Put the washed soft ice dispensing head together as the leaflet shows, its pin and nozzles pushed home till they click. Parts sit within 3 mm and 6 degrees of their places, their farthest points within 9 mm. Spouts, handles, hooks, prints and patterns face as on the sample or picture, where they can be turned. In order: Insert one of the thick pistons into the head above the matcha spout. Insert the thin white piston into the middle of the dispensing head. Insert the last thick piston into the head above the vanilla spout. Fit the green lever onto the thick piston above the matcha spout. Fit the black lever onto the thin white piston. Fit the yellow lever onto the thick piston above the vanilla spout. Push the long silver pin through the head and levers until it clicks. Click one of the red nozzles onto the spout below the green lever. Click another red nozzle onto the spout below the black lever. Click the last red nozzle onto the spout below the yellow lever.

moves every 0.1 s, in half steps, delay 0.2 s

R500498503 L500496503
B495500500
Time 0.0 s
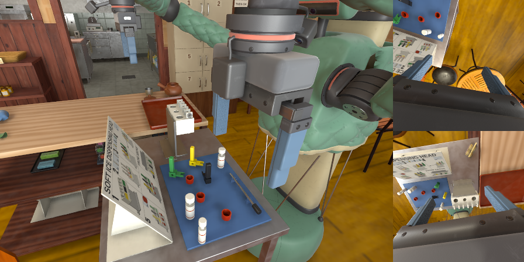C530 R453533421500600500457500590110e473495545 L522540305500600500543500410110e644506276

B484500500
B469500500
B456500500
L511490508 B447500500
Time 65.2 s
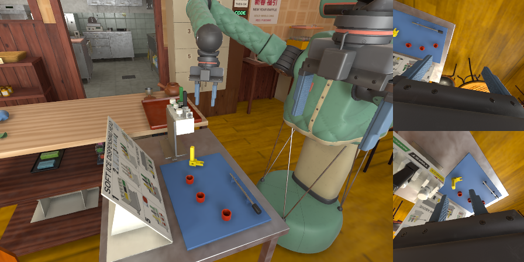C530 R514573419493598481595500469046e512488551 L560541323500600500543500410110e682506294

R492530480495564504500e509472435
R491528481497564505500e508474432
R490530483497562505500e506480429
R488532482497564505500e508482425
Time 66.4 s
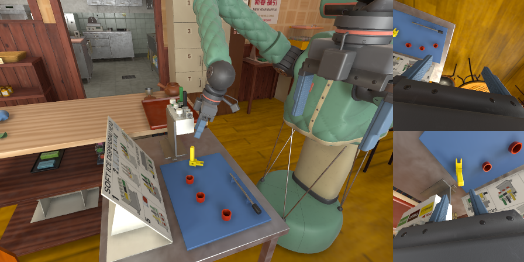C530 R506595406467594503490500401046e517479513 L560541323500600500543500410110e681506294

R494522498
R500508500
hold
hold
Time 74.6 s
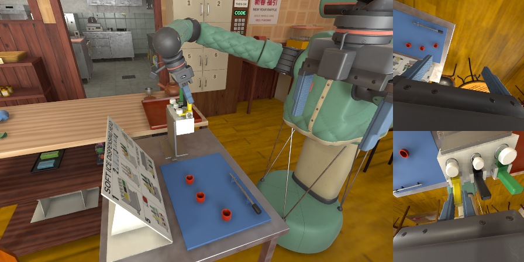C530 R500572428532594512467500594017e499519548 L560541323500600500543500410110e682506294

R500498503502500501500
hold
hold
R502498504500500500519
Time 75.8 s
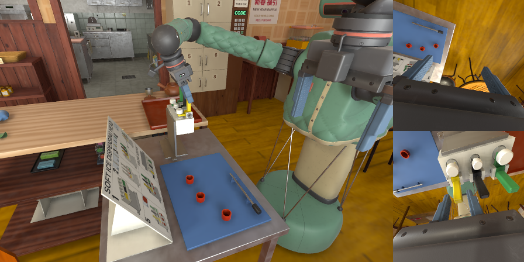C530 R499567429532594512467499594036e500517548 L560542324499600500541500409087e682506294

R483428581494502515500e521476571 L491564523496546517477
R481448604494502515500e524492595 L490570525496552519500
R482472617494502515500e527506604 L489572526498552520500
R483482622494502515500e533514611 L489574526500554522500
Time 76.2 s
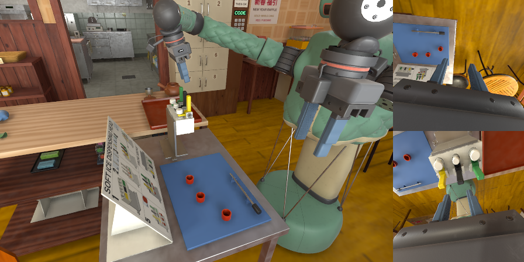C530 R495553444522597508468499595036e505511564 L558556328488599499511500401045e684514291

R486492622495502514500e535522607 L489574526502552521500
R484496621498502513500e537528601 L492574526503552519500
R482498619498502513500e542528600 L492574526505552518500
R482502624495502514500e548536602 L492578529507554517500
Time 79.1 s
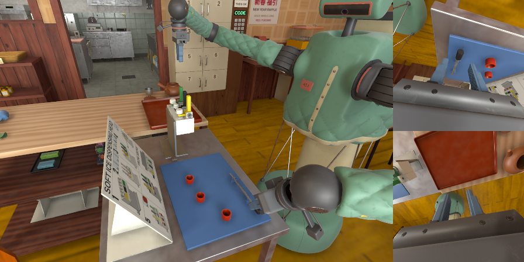C530 R486551508500600500471500596036e532527621 L552619350480582553407500465045e681546285

L498516506
hold
L503498500
L503498500500500500460
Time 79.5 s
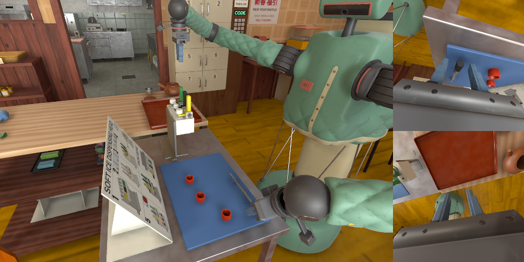C530 R486551508500600501471500596036e532527621 L551625351480582554406500465045e679546285

L502498501500500500460
L502498501500500500460
L502498501500500500465
hold
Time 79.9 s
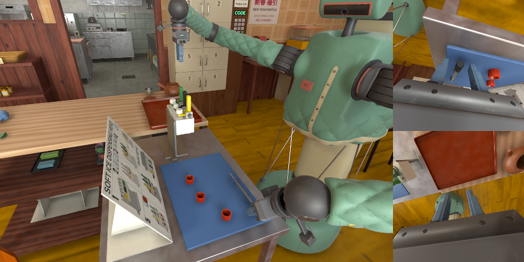C530 R486551508500600500471500596036e532527621 L551625351480582554406500465024e679546285

hold
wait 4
L493474507
L481452513
L463432528e451472504
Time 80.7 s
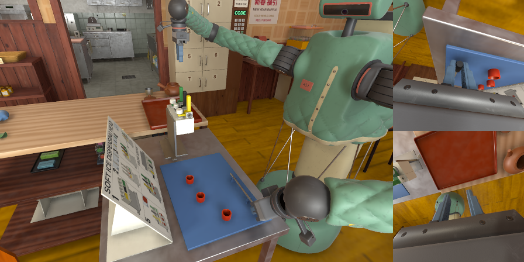C530 R486551508500600501471500596036e532528621 L551625351480582554407500464014e679546285

L448424539e435466506
L437420549500502500500e417464510
L433424551e413466513
L431426554502502501500e411470516
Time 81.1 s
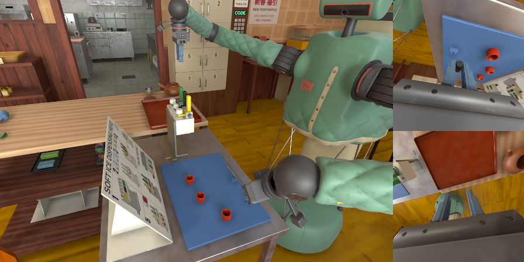C530 R486551508500600501471500596036e532528621 L542611358480582553406500465014e668539287

L432428555e410466520
L433432558e410464525
L439438555
L448448549
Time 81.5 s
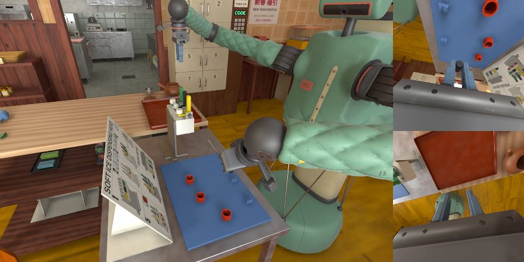C530 R486551508500600501471500596036e532527621 L527596369481582554406500466014e651531290

L460458543
L474472533
L484480526e462488515
L495490511e476494510
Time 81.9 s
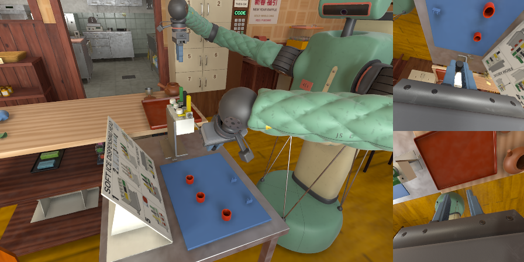C530 R486551509500600500471500596036e532527621 L517586379481582554406500466014e640527294

hold
L503498500
hold
L503496502502502501500
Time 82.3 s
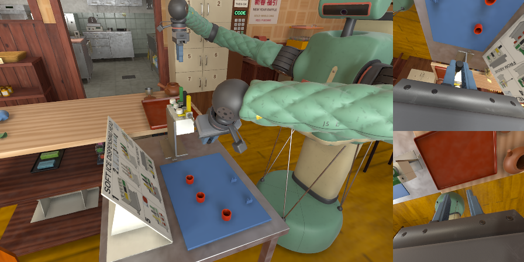C530 R486551509500600500471500596036e532528622 L515585382481582554406500466014e638525295

L500496510503502502500
L495496521508500503500
L490498532
L487498540
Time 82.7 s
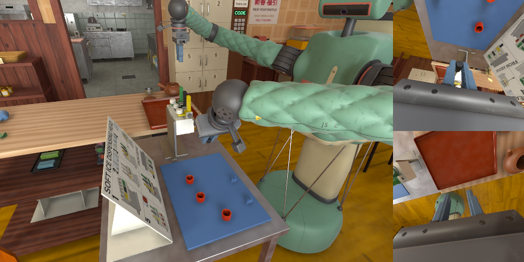C530 R486551509500600500471500596036e532528622 L514585384480580556406500467014e637526295

L482494561e448490522
L475496585e436486528
L469496596e428492533
L469498596e428500533
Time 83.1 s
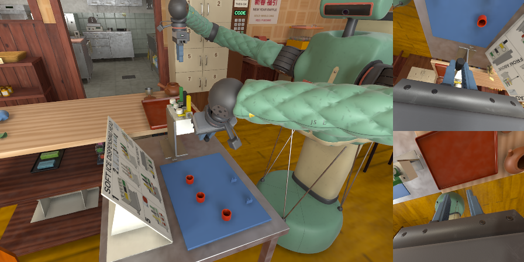C530 R486551507500600501471499596036e532528621 L512585391480581556406500466015e631524298

L471494597e431502532
L472494593e433500533
L472494593e433498536
L475494585
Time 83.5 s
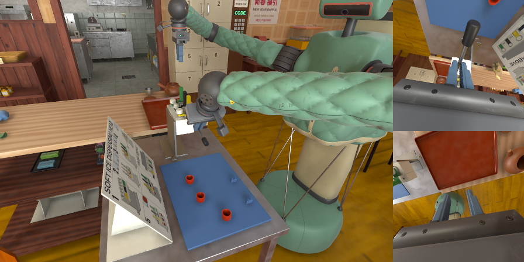C530 R486551508500600501471499596036e532527622 L506585406480581555406500466006e619520305

L485498553
L491496530
L496496519
L496496519
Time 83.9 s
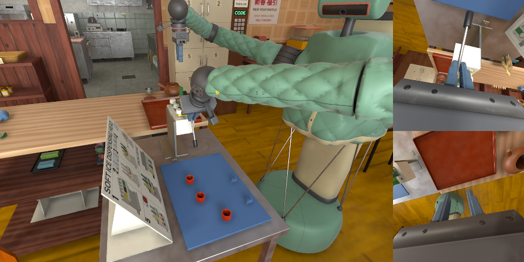C530 R486551509500600500471500596036e532527622 L502585420480579557406500467006e611520310

hold
hold
hold
L502496497e497504500
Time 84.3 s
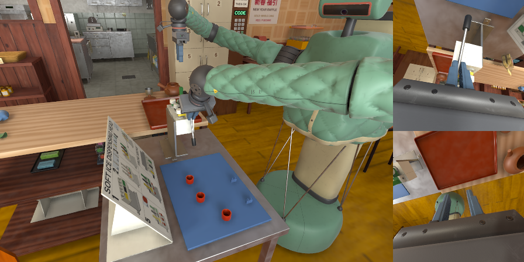C530 R486551508500600500471500596036e532527621 L501585421480580557406500466006e609519311

L509498484e506504495
L521504471494500498500
R505496496 L533512457486500495500
L546524442471500489500
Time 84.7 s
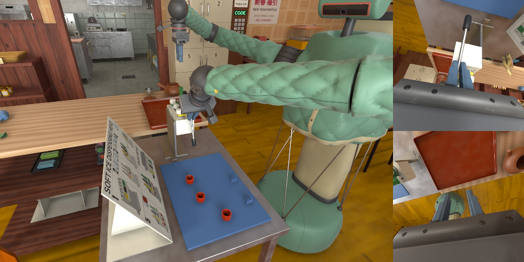C530 R486551509500600500471500596036e532527622 L503585419480581556406500467006e611518310

L556536430457500485500e509442516
L562540426449500482500e501430527
L565542424446498479500e494430533
L567544425448498481500e488442535
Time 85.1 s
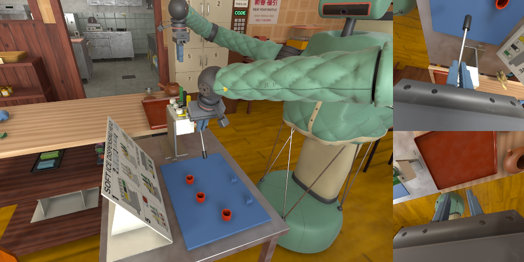C530 R486551508500600500471500596036e532527622 L513593405489594532406500466006e616507311

L567544425448500481500e482446539
L568546423445500481500e474458540
L566544427446500479500e467492526
L565544431448498481500e463524511
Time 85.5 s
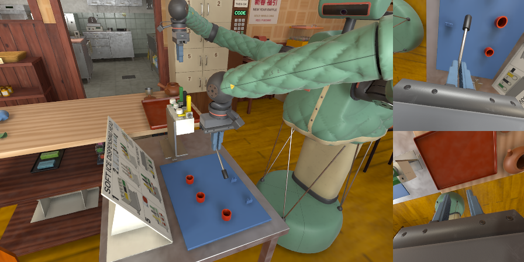C530 R486551508500600500471500596036e532527621 L527603390502600495406500465006e615495318

L562544436449498482500e459538506
L553542445457500485500e461552500
L543540457466500486500e462550502
L531536470479500492500e473540500
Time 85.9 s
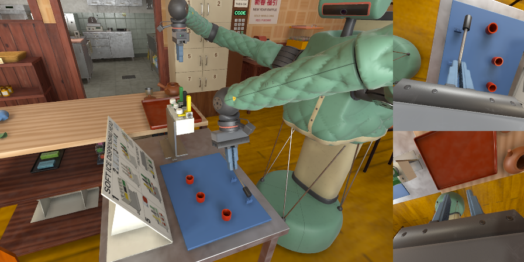C530 R486551508500600500471500596036e532527621 L539612376515591462406500465006e610501318

L518528485490500498500e482540495
L510516492e490532493
L505504496498500499500e492518497
hold
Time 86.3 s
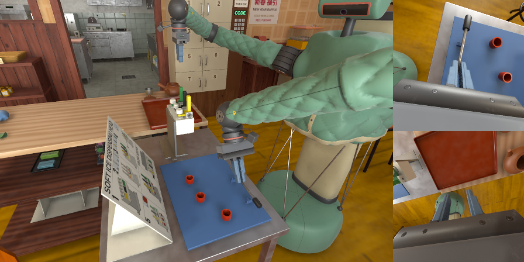C530 R486551509500600500471500596036e532527621 L543619372518586453407500465006e607508316

L502496501
L502500501
L503512500
L502524497
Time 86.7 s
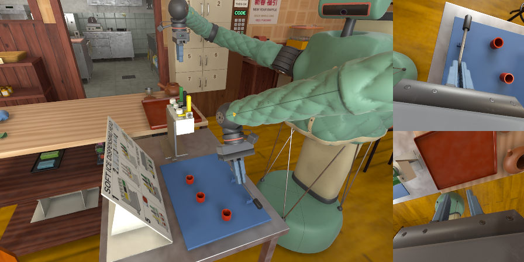C530 R486551509500600500471500596036e532527621 L543619372518586452406500465006e607509317

L502526497
L503518500
L503508500
hold
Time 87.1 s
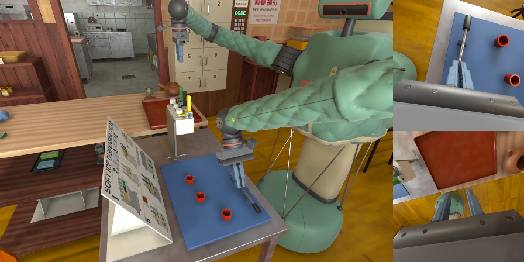C530 R486551508500600500471500596036e532527621 L543624372519586452407500464006e605512316

hold
L503498500
hold
hold
hold
L503498500500500500524
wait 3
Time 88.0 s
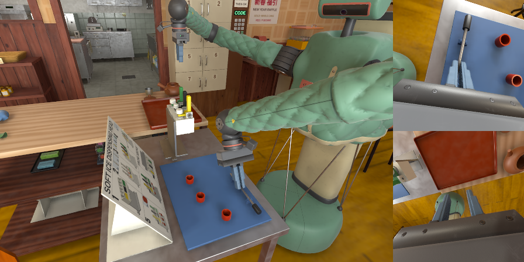C530 R486551508500600500471500596036e532527621 L543624372518586452407500464006e605512316

hold
hold
L502492497503500502500
L503478492511500505500
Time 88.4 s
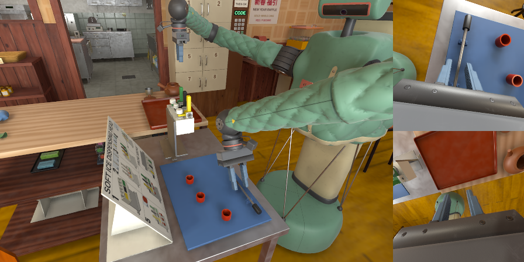C530 R486551508500600500471500596036e532527621 L544624372518586452407500465030e605512316

L507468483523498509515
L514466473540498516500
L517474465552500520500e638540414
L517478458556500522500
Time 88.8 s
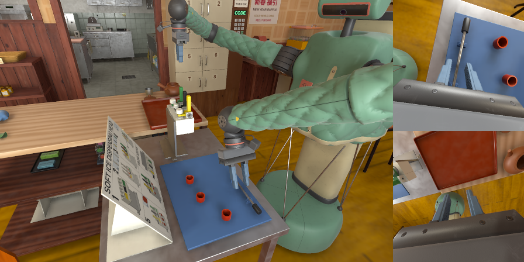C530 R486551508500600500471500596036e532527621 L544620370515592463407500464030e620513307

L517480458554500521500
L518482457554500521500
L518482454557500523500e639574455
L518486454557500523500e628572467
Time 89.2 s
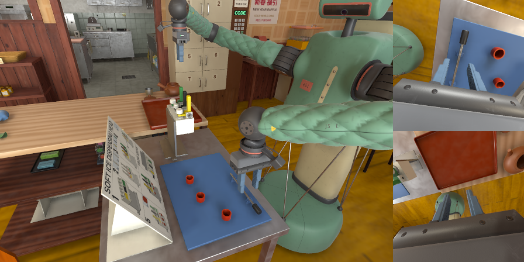C530 R486551508500600500471500596036e532528622 L547616361500600502407500464045e652526291

L518490457554500521500
L516496463546500518500
L512502469537500514500
L507510483523500509500
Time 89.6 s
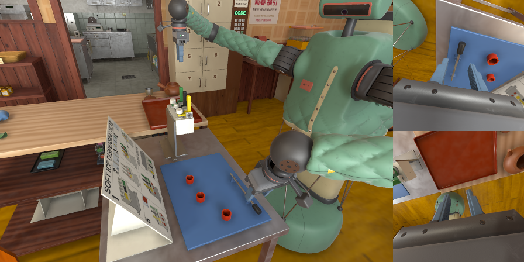C530 R486551508500600500471500596036e532528622 L551613352485590541407500464045e678540286

L504516491513500506500
L504508498
hold
hold
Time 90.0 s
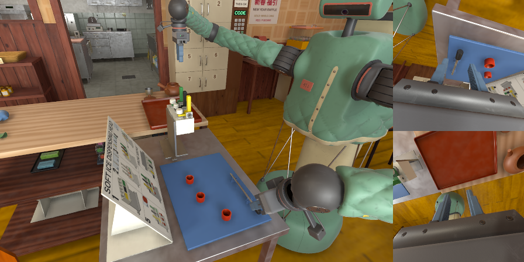C530 R486551508500600501471500596036e532528621 L552616348480582554407500465045e683545285

L502498501
L500504503
L499522509501500498500
L498536513e474504499
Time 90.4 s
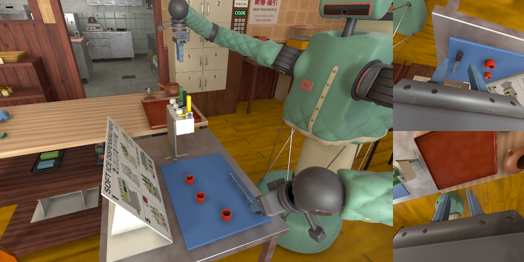C530 R486551508500600500471500596036e532528621 L552617348479582554407500465045e683545285

L498540513
L498530510
L501516506
hold
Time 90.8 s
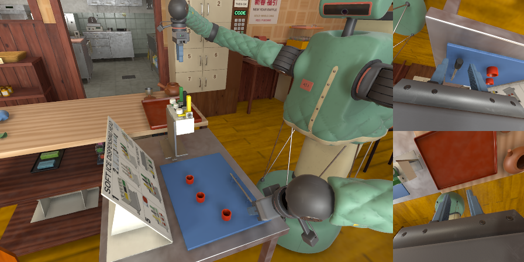C530 R486551508500600501471500596036e532527621 L552625351480582554406501465045e680547285

L502496501498500499460
L502496501498500499460
L502496501500500500460
L503498500500500500474
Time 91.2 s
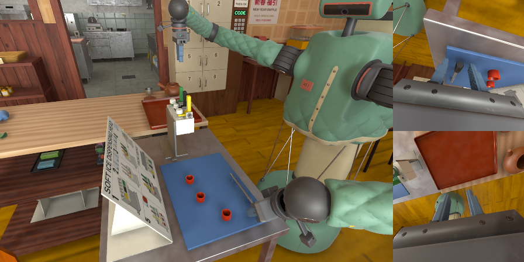C530 R486551508500600500471500596036e532527621 L552625351481582554406501465026e679547285

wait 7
L503498500
hold
hold
L493476507
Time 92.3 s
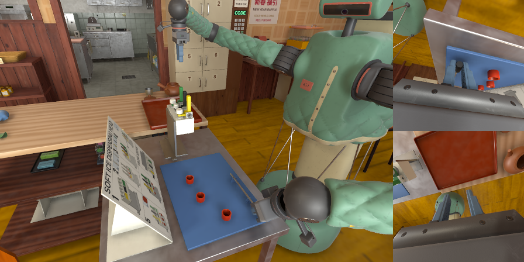C530 R486551508500600500471500596036e532527621 L552625351481582554407501464014e680547285

L482452515
L462432527e454474502
L445424540e432466506
L436422550e417460510
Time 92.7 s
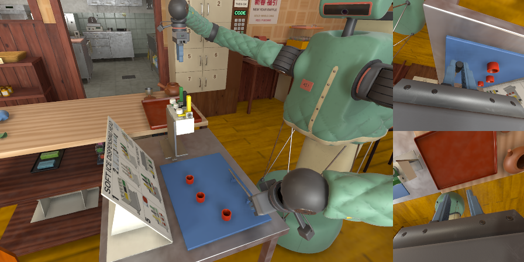C530 R486551508500600501471499596036e532527622 L548617353481582554407501465014e676544286

L432424552502502501500e416468512
L429422556e411466516
L432430555e410466520
L434432556e410464525
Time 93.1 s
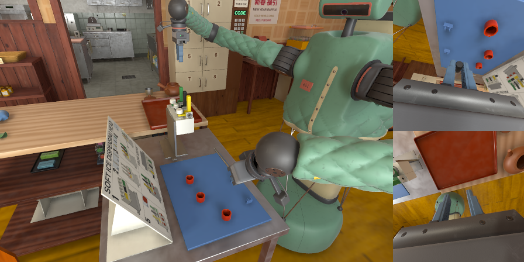C530 R486551508500600501471500596036e532527621 L531600366481582554406501465014e660536288

L439440555499502502500
L450448550
L460460543
L474470533
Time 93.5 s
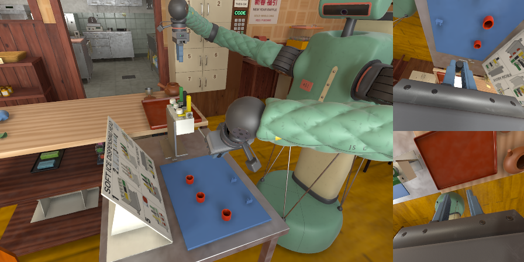C530 R486551508500600500471500596036e532528621 L519588377482582554406501466014e644528293

L486482524e466492513
L495490511
hold
L503496500
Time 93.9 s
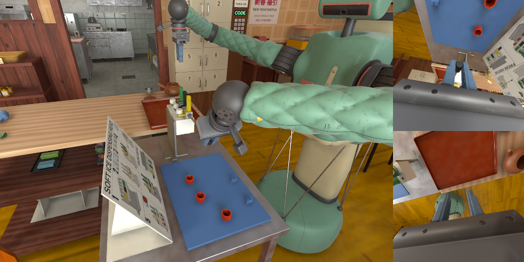C530 R486551508500600500471500596036e532528621 L515585381481582554406501466014e638526295

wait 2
L500498503
L500496507
L499496509
L499496509
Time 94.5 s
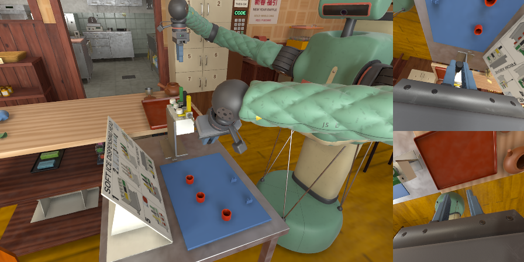C530 R486551509500600500471500596036e532528622 L515585382481582554406501466014e638526295

L498498510
L498498510
L500496510
L500496510
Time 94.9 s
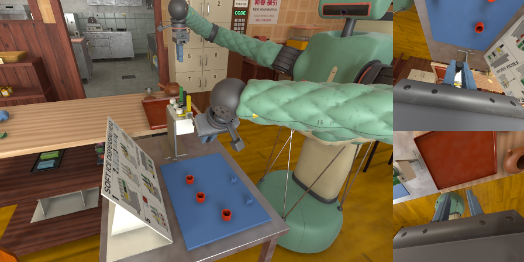C530 R486551509500600500471500596036e532528622 L514585384481582554406501466014e636525296

L499496512
L498498510
L498498510e481502506
L498498510e484498506
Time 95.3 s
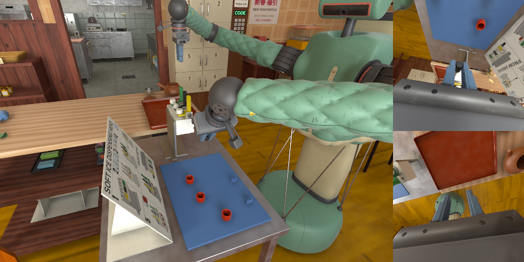C530 R486551508500600500471500596036e532528621 L513585387481582554406500466014e634525297

L500496510
L500496510
hold
hold
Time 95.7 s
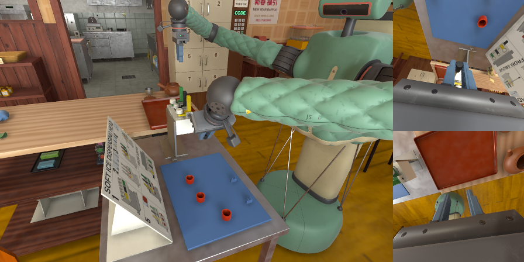C530 R486551509500600500471500596036e532528622 L513585389481582554406501466014e633524298

hold
hold
L495496518
L487496540
L482498553e450494523
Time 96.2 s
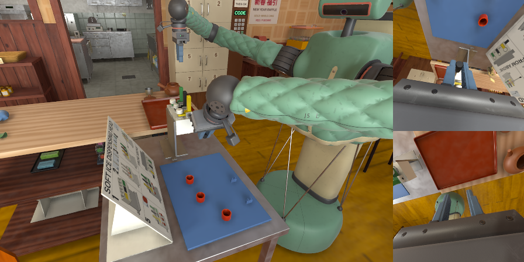C530 R486551508500600500471500596036e532528622 L512585390481582554406501466014e631524298

L483498556e447492527
L484496555e450494526
L485496553e450496526
L483496556502500501500e449498528
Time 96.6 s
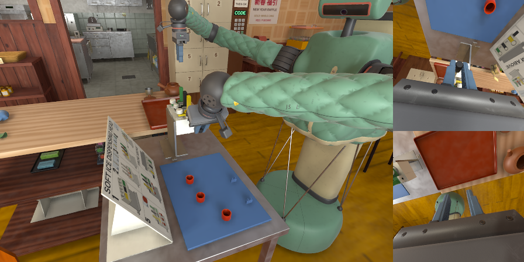C530 R486552509500600500471500596036e532528621 L508585401481582554406501466014e622521303

L481496562e444498531
L482496561e447502531
L484496555e449502530
L487496542e462504522
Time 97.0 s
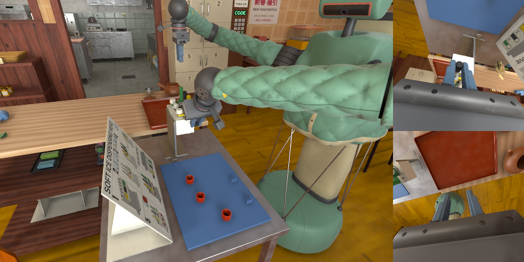C530 R486551508500600500471500596036e532527622 L504585412481582553406501466014e614518308

L493496531
L496496524
L495498521
L497498515
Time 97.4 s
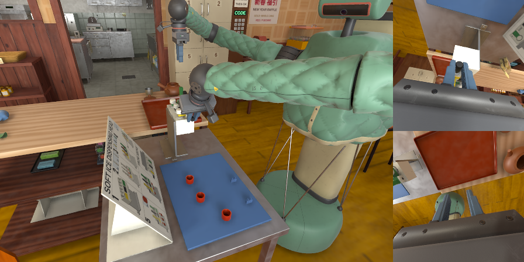C530 R486551508500600500471500596036e532528621 L502585419481582553406501466014e609517312

hold
hold
L502498504
L506498495502500501500
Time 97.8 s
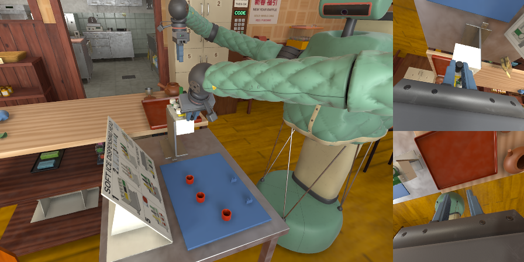C530 R486551508500600501471499596036e532528621 L501585420482583553406501466014e608517312

L506498495
hold
hold
hold
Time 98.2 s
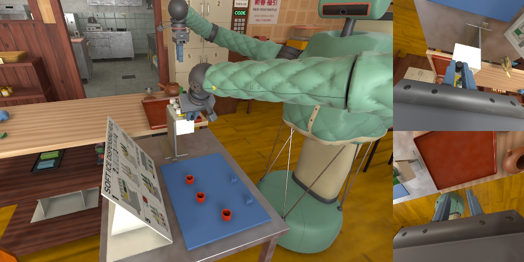C530 R486552509500600500471500596036e532528622 L501585420481582553406501466014e609518312

hold
hold
L503496500
hold
hold
